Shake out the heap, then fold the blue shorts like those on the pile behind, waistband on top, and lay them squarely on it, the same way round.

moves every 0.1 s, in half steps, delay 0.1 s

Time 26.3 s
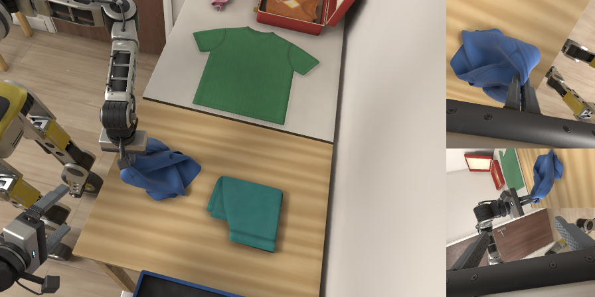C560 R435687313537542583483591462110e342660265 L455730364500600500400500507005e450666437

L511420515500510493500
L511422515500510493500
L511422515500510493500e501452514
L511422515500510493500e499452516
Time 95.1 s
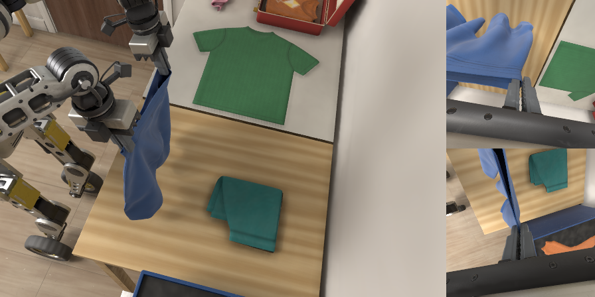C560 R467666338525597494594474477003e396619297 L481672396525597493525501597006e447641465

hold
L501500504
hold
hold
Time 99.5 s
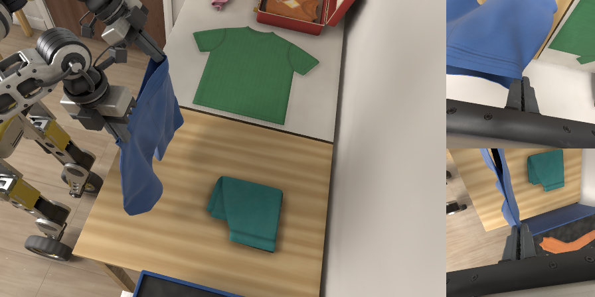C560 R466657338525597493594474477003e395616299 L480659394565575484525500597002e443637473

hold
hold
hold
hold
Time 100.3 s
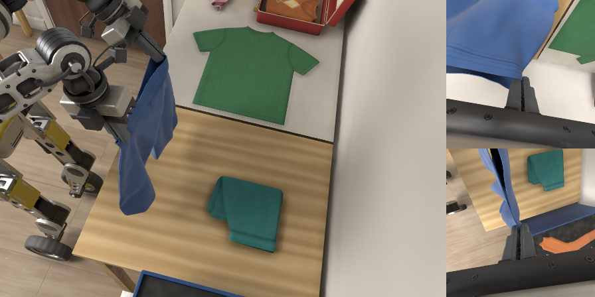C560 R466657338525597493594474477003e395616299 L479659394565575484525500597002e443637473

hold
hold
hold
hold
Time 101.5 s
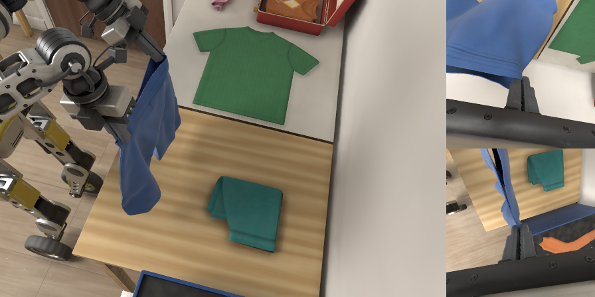C560 R466657338525597493594474477003e395616299 L479659394565575484525500597002e443637473

hold
hold
hold
hold
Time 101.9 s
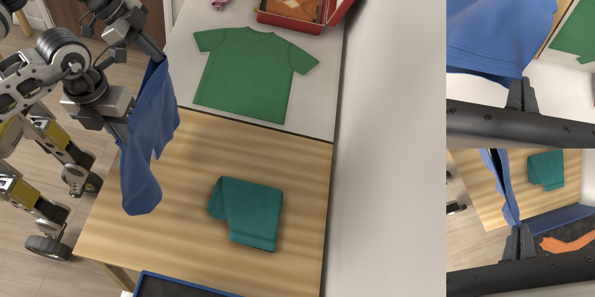C560 R466657338525597493594474477003e395616299 L479659394565575484525500597002e443637473

hold
hold
hold
hold
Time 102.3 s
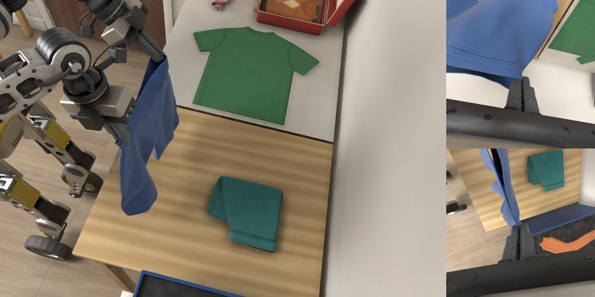C560 R466657338525597493594474477003e395616299 L479659394565575484525500597002e443637473

hold
hold
hold
hold
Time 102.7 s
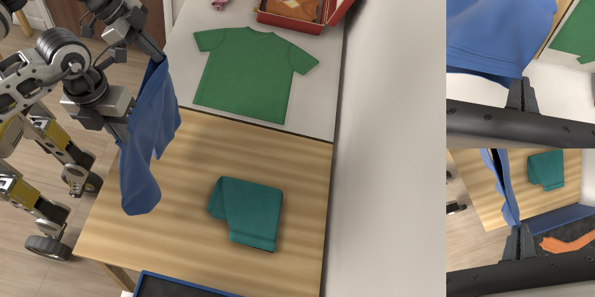C560 R466657338525597493594474477003e395616299 L479659394565575484525500597002e443637473

hold
hold
hold
hold
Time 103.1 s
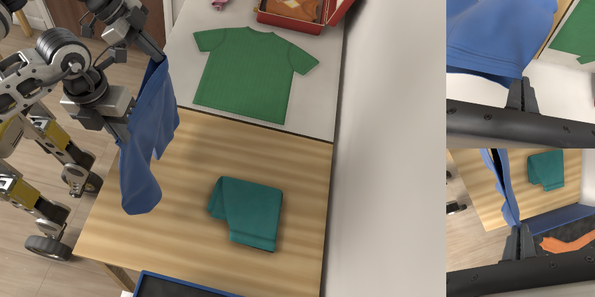C560 R466657338525597493594474477003e395616299 L479659394565575484525500597002e443637473

hold
hold
hold
hold
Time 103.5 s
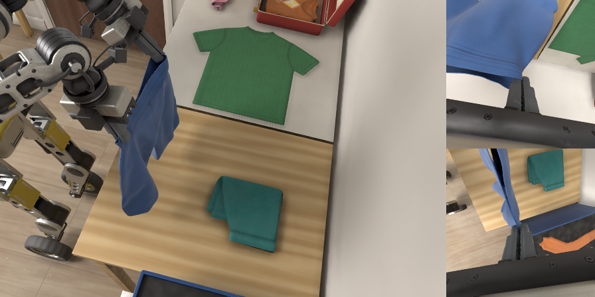C560 R466657338525597493594474477003e395616299 L479659394565575484525500597002e443637473

hold
hold
hold
hold
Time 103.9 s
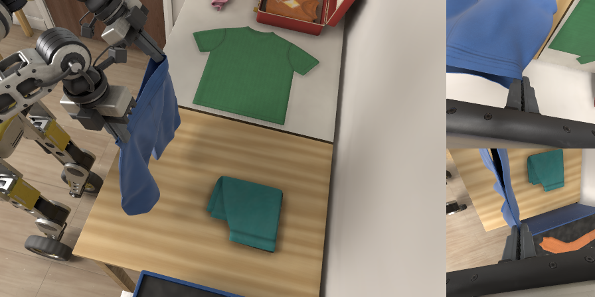C560 R466657338525597493594474477003e395616299 L479659394565575484525500597002e443637473

hold
hold
hold
R532506497499500491500 L533504498499500491500
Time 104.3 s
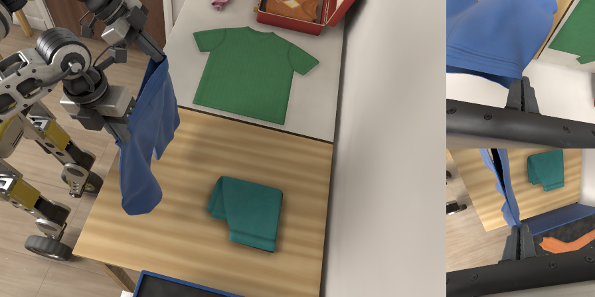C560 R466657338525597493594474477003e395616299 L479659394565575484525500597002e443637473

R565510495495500484500 L565508495495500484500
R579514492494500482500 L580512494493500480500
R579512492496498481500e524510520 L579510492495500479500
R576510492495498479500 L576510492495500479500
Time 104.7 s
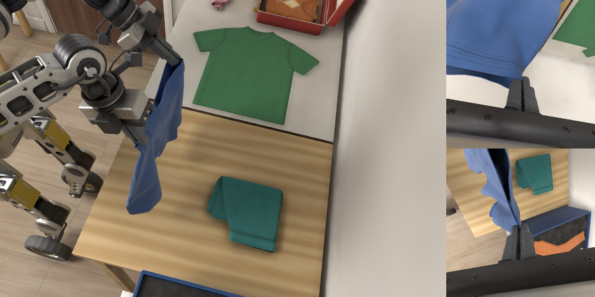C560 R479660337535593491591464477003e401619303 L493661393572566482524500597002e445642473

R576510492495500479500 L576510492495500479500
R577516491495500479500 L576516492496500481500
R576520489495500479500 L573520489495500484500
R574522486495500479500e525522521 L574522486495500484500
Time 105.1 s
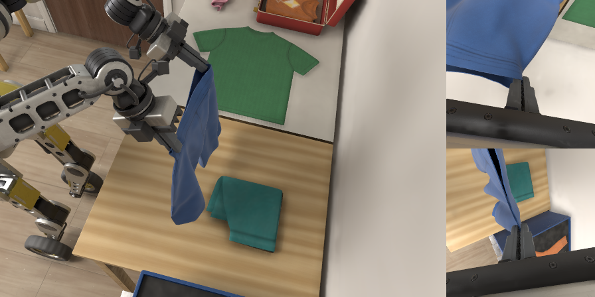C560 R495663335548587488584451479003e407624308 L509664391581555480524500597002e447647470

R568524488496500481500e522520521 L568524488495500484500
R536536496 L535538494497500490500
R501548502 L500548500
R482554503 L482554503
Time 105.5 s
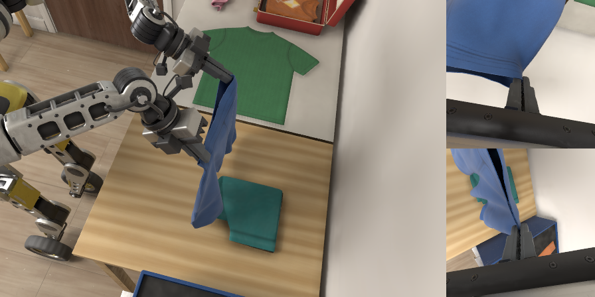C560 R506670334556582486579442481003e410628309 L520671389585548479524500597002e448653469

R479554505500500497500 L478556504
R472558506 L471558508e496522518
R461558508499500498500 L463556510e494518522
R455554513 L455554510
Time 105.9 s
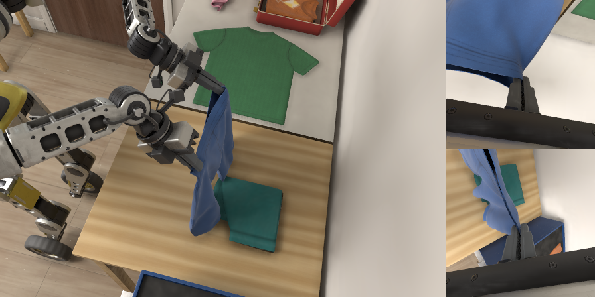C560 R501683335557581486578441481003e408630304 L514684391586547479524500597002e447658472

R454554511500500497500e487498482 L455554513
R455554510499500496500 L457554512
R455554510 L457556512
R454554511499500498500 L454556511
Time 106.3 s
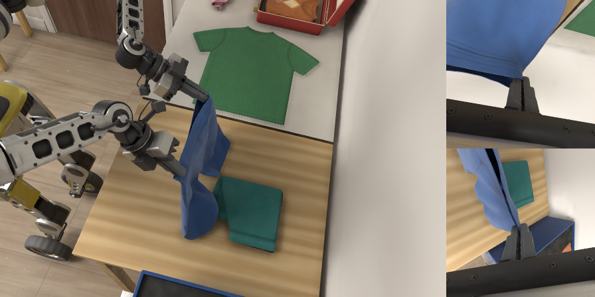C560 R491694337559579485577439481003e405630300 L505695393586547479524500597002e446664476

R452556512 L452554512
R451556514500500497500 L451554514501500502500
R449556512 L449556512
R449554512499500498500e505514496 L449556512501500504500
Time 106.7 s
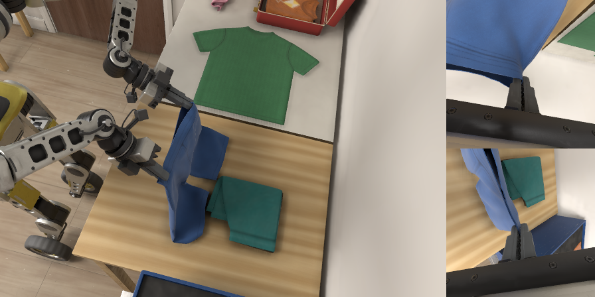C560 R480707340561578485576437481003e405634297 L494707396585548479524500597002e444670479

R449556512499500498500e508516501 L452554512
R451554514499500498500 L452554512
R449556512499500498500 L449556512501500502500
R442560512499500496500e511560487 L442560515
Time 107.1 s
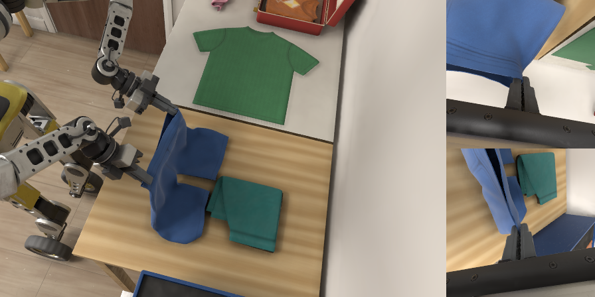C560 R469719343562577485575436482003e407638297 L483719399584549479524500597002e442677480

R435566515e511570487 L434566518501500504500
R430568516499500496500 L431568518
R430568516e512576503 L430568519
R429568517499500498500e510586503 L430566519502500503500
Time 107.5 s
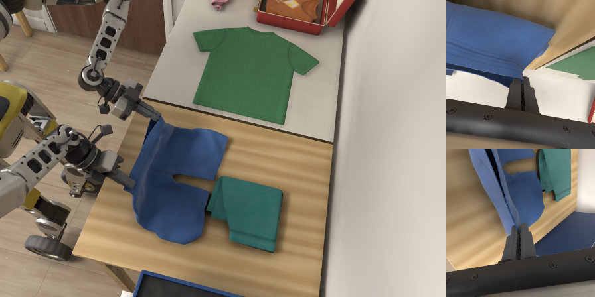C560 R455733346564575484573434482003e410654295 L469734402583551479524500597002e438686481

R430568516499500498500e502592503 L431566518501500504500
R436560514e495588504 L436558517501500504500
R441550513e494572505 L440550516
R442544512e487572507 L445546516502498503500
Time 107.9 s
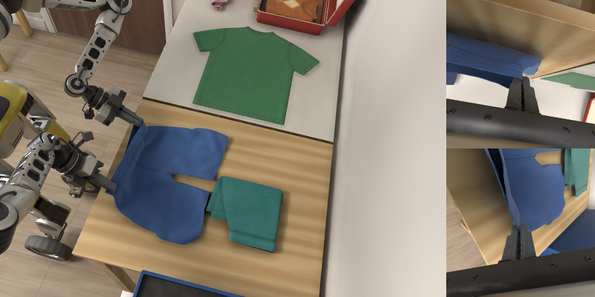C560 R440747350564575484573434482003e409672296 L454747406582554479525500597002e434695481

R442544512e484572509 L445546516
R444544511e483568510 L445544516500500503500
R448542513e476568508 L446542514500500503500
R466526507e479548505 L467526509
